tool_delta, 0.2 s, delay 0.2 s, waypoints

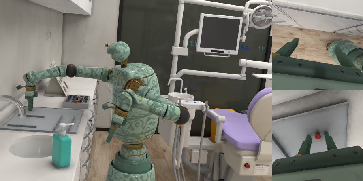R -669 572 1972, 1 100 0, -9 0 100, 38. L -86 519 1410, -34 94 0, 0 0 100, 110. Base. Camera 600, 2 19 98, 100 -9 0

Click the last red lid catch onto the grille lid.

R500501501 L500500500500500501500 B500500500
